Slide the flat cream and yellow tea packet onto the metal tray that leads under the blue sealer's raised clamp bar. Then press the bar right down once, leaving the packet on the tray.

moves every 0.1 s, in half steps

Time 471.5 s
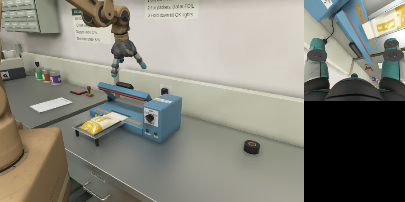C521 R470544478507596526401505510133t500419620i570540620m432539621e408453383

hold
hold
hold
hold
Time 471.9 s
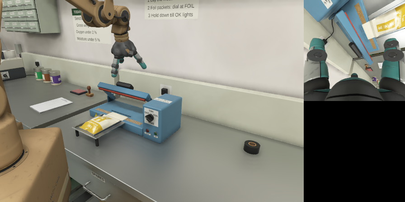C521 R470544478507596526401505510133t500419620i570540620m432539621e408453383

hold
hold
hold
hold
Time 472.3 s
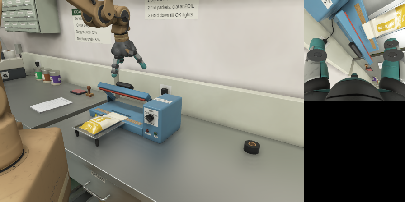C521 R470544478507596526401505510133t500419620i570540620m432539621e408453383

done
